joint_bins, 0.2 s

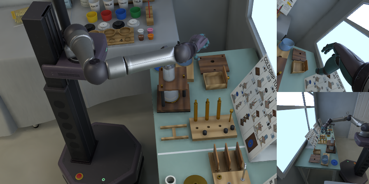R joints 57 79 85 86 -22 45 -80, 619 63 341, 27 39 -88, 16 88 44, 68, tips 15 6 125, 24 88 125, 6 88 125, -10 40 66, -21 39 60. Torso joints 784. Base. Camera 726 -1293 1490, -21 66 -72, 97 20 -10

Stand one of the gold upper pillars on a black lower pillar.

128 141 132 114 92 150 146 181 128 128 128 128 128 128 128 128 128 128 128 128 128 128 128 127 128 128 128
